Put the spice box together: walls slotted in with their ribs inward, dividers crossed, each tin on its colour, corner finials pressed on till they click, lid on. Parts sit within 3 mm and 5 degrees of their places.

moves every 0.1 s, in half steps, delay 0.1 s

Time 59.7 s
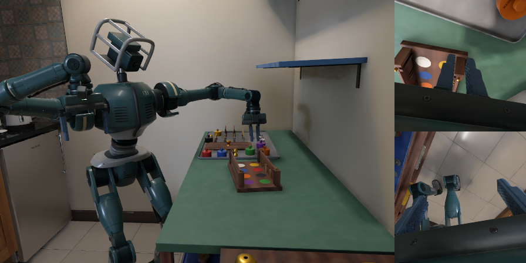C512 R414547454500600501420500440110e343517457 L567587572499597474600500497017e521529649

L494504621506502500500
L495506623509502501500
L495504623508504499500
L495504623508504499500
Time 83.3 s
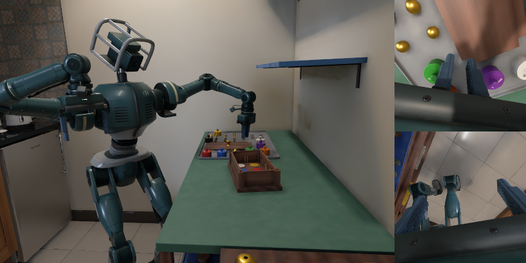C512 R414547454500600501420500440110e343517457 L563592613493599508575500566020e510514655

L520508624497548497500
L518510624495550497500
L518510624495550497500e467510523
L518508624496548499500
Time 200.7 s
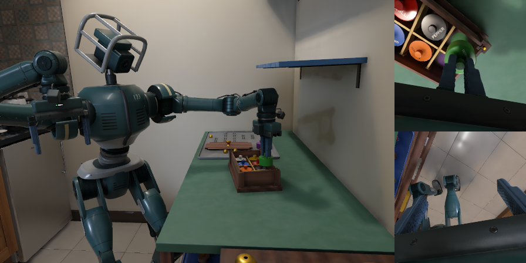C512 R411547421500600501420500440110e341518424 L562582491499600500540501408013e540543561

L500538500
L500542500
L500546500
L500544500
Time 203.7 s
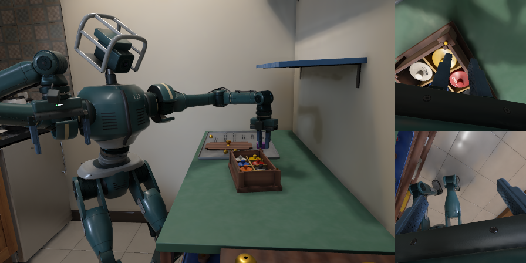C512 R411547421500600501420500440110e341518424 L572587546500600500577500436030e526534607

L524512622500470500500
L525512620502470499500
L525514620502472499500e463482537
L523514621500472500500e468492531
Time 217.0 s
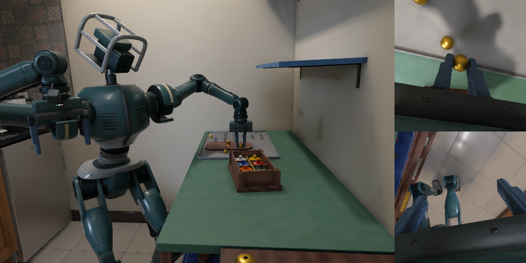C512 R411547421500600501420500440110e341518424 L553595572499600501600501490022e505520625

L522462384497496499500
L522468384500496500500
L521482380500496500500
L522492378500496500500
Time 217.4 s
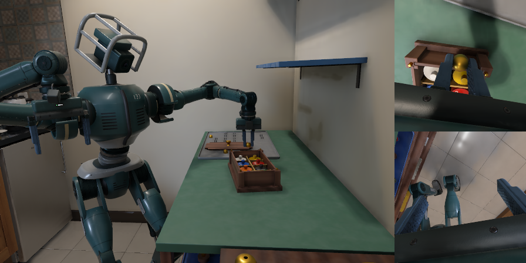C512 R411547422500600501420500440110e341518424 L558588546500600500600500493022e522531612

L522496378500496500500
L520496378500496500500
L520498378499496498500
L522498378499496498500e535532380
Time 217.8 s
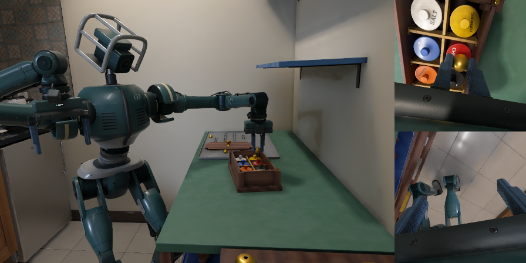C512 R411547422500600500420500440110e341518424 L563587519499600501600501497022e535544587

L522496376499496498500e526516376
L520496378499496498500e515514374
L518496385e504508379
L517498396499498498500e495496390
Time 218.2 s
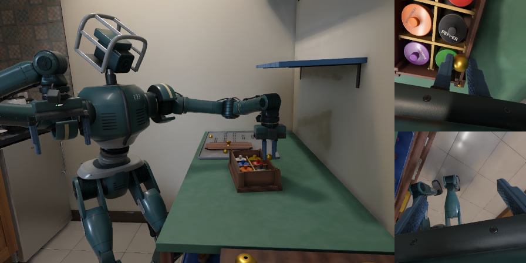C512 R411547421500600501420500440110e341518424 L568586492499600501600501500022e539547559

L516498424499498498500
L510498453
L506500479
hold
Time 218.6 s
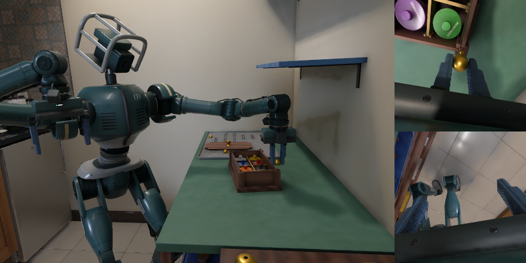C512 R411547421500600501420500440110e341518424 L570586480500600501600500501022e538545546

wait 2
L500500500
L501500502
L501506508
L498512515498498501500
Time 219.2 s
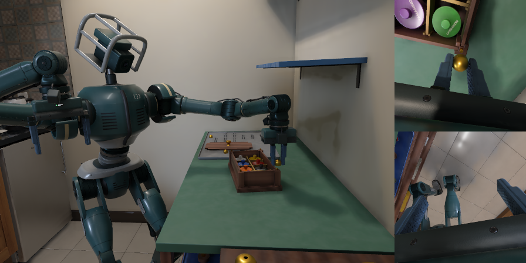C512 R411547421500600501420500440110e341518424 L570586481500600500600500501022e538546547

L500514513
L501512504
L500512500
L500514500
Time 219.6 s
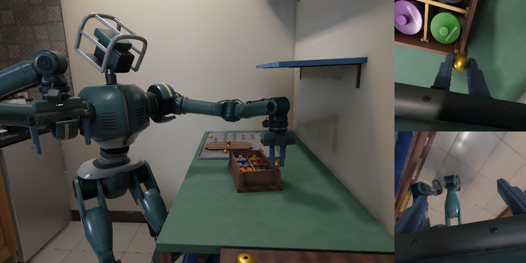C512 R411547421500600501420500440110e341518424 L570589483500600500600500502022e538547549

L500510500
L500508500
L500504500
hold
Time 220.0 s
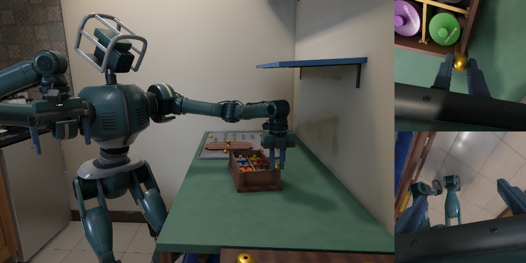C512 R411547421500600501420500440110e341518424 L570591483500600500600500502022e538548550

hold
L500508500
L500516500
L500524500
L500530500
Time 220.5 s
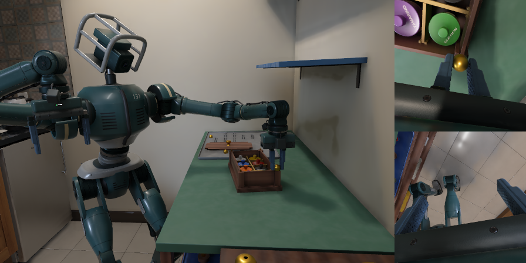C512 R411547422500600500420500440110e341518424 L570591483500600499600500502022e538548550

L500530500
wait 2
L500514500
L500502500503502501510
L500500500
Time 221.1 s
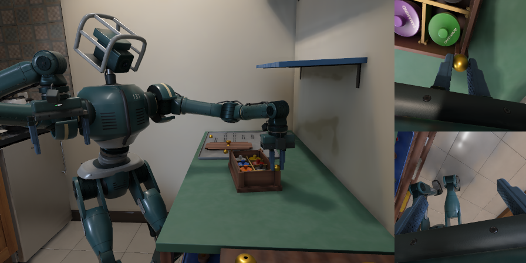C512 R411547422500600501420500440110e341518424 L570591483500600499600500502022e538548550

hold
L500498500
hold
hold
hold
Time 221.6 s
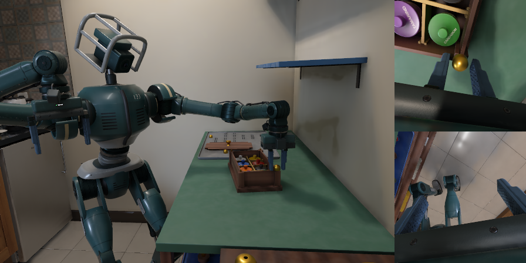C512 R411547421500600501420500440110e341518424 L570591483500600500600500501032e538548549

L500482500
L501466502
L496460514
L491464532
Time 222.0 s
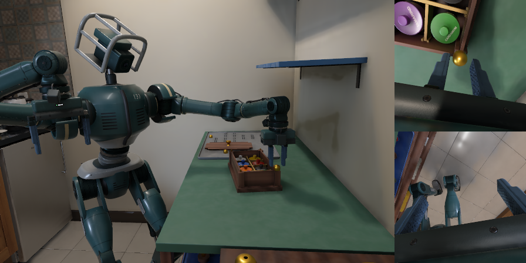C512 R411547421500600501420500440110e341518424 L570585484500600500600500501032e538546550

L485482566500502500500
L478502595500504500500
L473512615498504501500e497494629
L470512623499504503503
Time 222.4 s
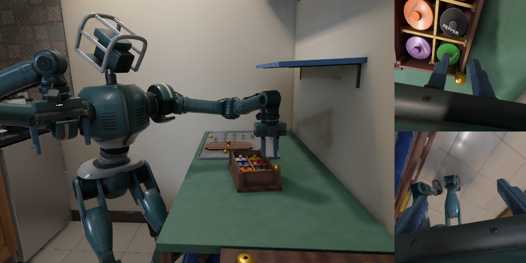C512 R411547422500600501420500440110e341518424 L565584503501600499600499499032e539546572

L468512623501504502500
L470512623501506502500
L470512625501506502500
L470512625501506502500
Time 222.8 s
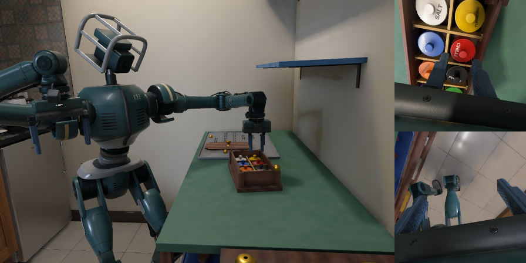C512 R411547422500600501420500440110e341518424 L558587531500600499600500495035e530538600

L468512623
L470514623500504500500e418430591
L471528620500506500500e413438578
L472540616e417450562
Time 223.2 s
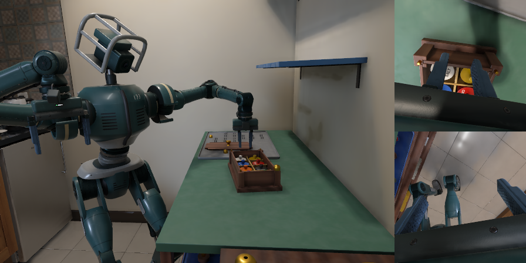C512 R411547422500600501420500440110e341518424 L551591558500600499600500491035e512523621

L474544609501504502500
L477542600502504499500
L482532575502502499500
L489520545
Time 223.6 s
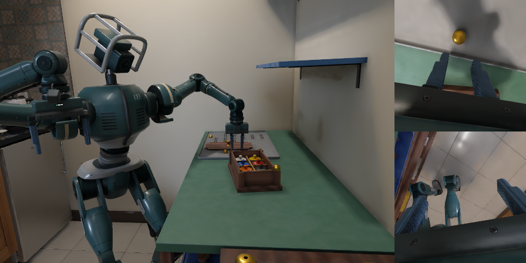C512 R411547422500600501420500440110e341518424 L546600578500600500599500489035e498515628

L496508520
L500502506
hold
L500500500
L500502500500502500500
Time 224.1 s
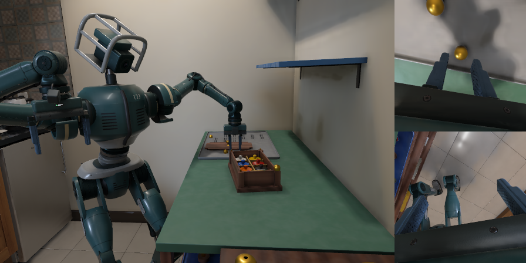C512 R411547421500600501420500440110e341518424 L545601581500600500599500489035e497515629

L500508500
L500516500
L503528501
L503534501500502500500
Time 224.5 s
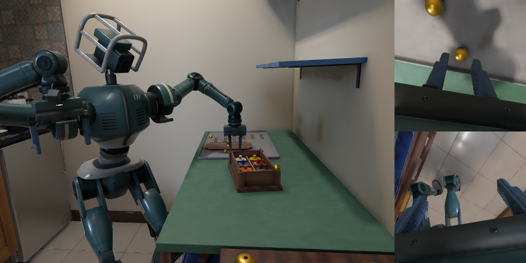C512 R411547422500600501420500440110e341518424 L545604581500600500599500488035e498515628

L500530500
L500522500
L500512500
hold
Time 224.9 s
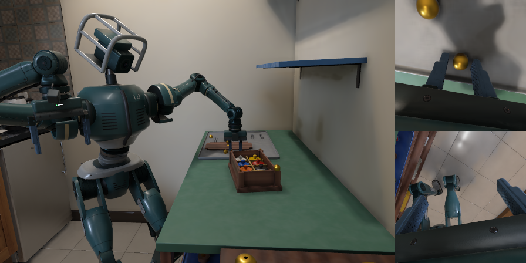C512 R411547421500600501420500440110e341518424 L545610581499600500599500487035e501516627

hold
L500500500500500500464
hold
hold
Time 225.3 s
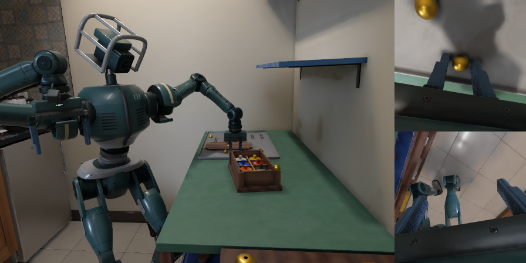C512 R411547421500600501420500440110e341518424 L545610581500600500599500487025e501516627

hold
hold
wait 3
L500484500
L500466494
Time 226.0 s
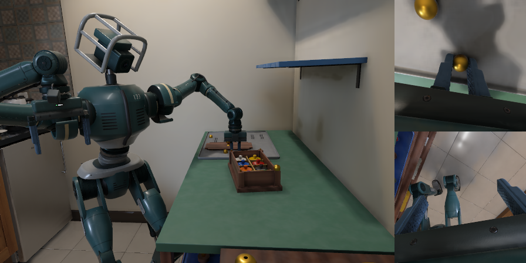C512 R411547422500600501420500440110e341518424 L545609581499600500599501487022e500516628

L498452467500498500500e497504503
L495446437500496500500
L491442413500496500500
L491442398500496500500
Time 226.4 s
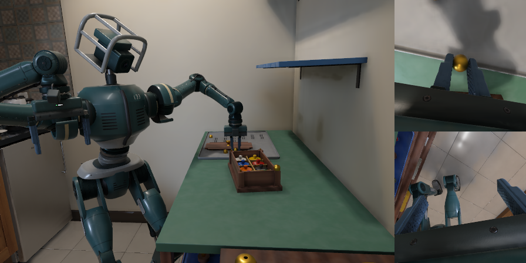C512 R411547422500600501420500440110e341518424 L545598572500600500599500489022e503518626

L491446392500496500500
L490452390500496500500
L489468386498496501500
L488486382498496501500
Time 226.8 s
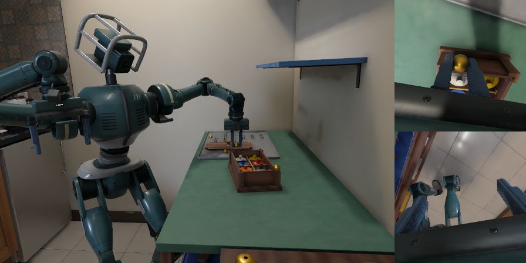C512 R411547422500600501420500440110e341518424 L543587548500600500600500492022e519527615

L489496380500496500500
L489500380500494500500
L487500378500494500500e556562384
L487500378500496500500e543548377
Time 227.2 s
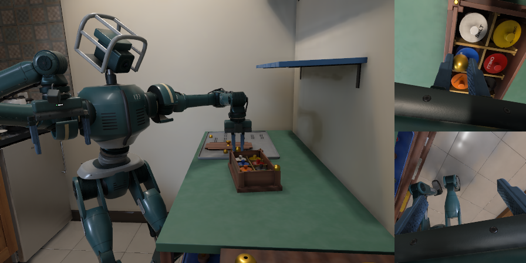C512 R411547422500600500420500440110e341518424 L540586521500600500600500496022e534543592

L489500378500496500500
L487500380498496501500
L487498387497496499500
L489498399499496498500
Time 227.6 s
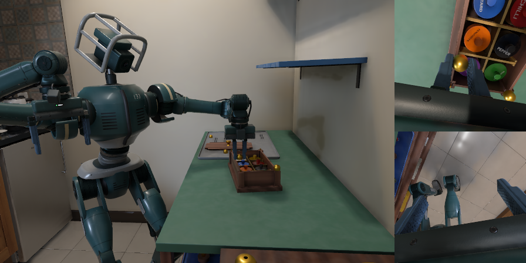C512 R411547421500600501420500440110e341518424 L538586495499600500600501499022e539550564

L491500425
L496500453e498492461
L500500479e501486483
hold
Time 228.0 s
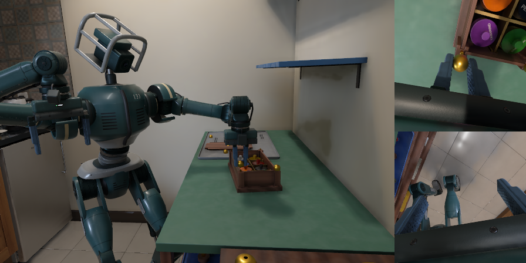C512 R411547421500600501420500440110e341518424 L537585480500600500600500501022e538549552

hold
hold
hold
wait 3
L502504512
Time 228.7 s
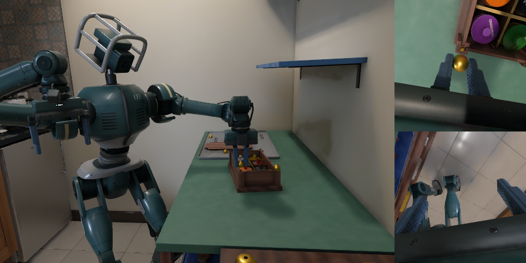C512 R411547421500600501420500440110e341518424 L537586480500600500600500501022e538549553

L502508520
L500510515498500501500
L500512506
L501514502
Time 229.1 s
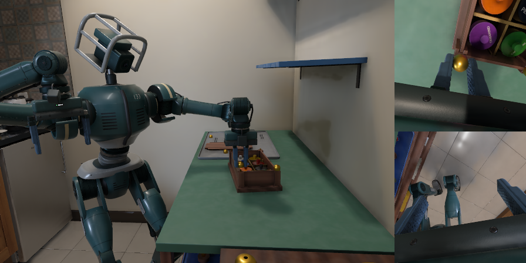C512 R411547422500600501420500440110e341518424 L537588483500600499600500501022e538550556

L500514500
L500512500
L500510500
L500508500
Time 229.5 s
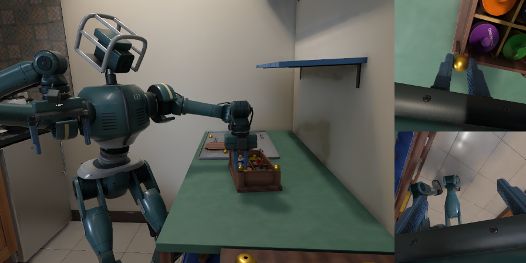C512 R411547421500600501420500440110e341518424 L537590483500600499600500501022e538551557

L500506500
hold
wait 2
L500508500
L500516500
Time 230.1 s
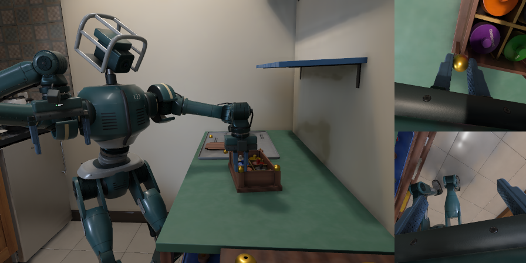C512 R411547421500600501420500440110e341518424 L537591483500600499600500501022e538551557

L500522500
L500528500
L501528502
L501528502
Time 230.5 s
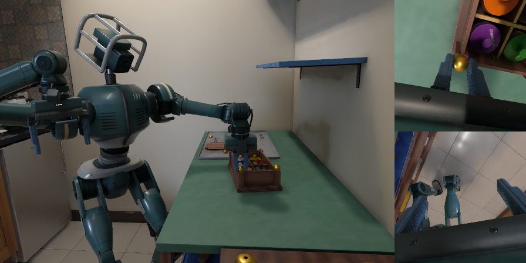C512 R411547422500600500420500440110e341518424 L537592483500600499600500501023e538551557

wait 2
L501514502
L501502502503500501510
L501500502
L500498500
